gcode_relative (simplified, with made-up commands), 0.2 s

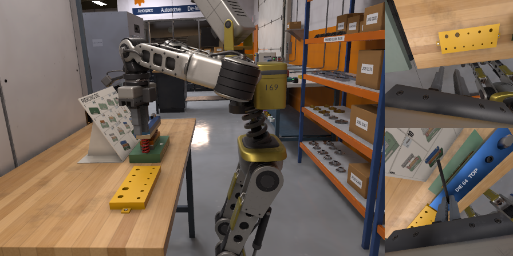R 425 -6 1031, 0 0 -100, -59 -81 0, 5. L 335 385 1083, 0 0 -100, -35 -94 0, 23. Base. Camera 133 1147 1283, 8 -96 -25, -100 -7 -4

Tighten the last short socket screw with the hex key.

T1 G91 G1 X-0.7 Y-4.9 Z21.0 A-0.1 B-0.5 C2.0 S0.0
